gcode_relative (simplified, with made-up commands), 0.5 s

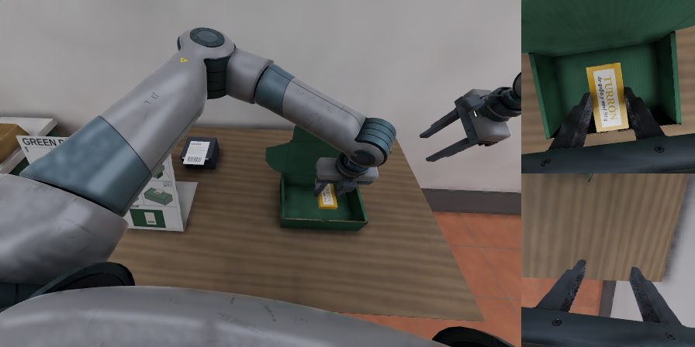R 615 -430 199, 24 10 -97, 96 10 25, 70. L 451 -138 122, 17 3 -99, 12 -99 -1, 49. Base. Head 9 54. Camera 125 10 638, 57 9 -81, 16 -99 0

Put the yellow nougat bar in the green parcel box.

T2 G91 G1 X3.2 Y-34.1 Z-5.3 A0.0 B0.0 C0.0 S44.5
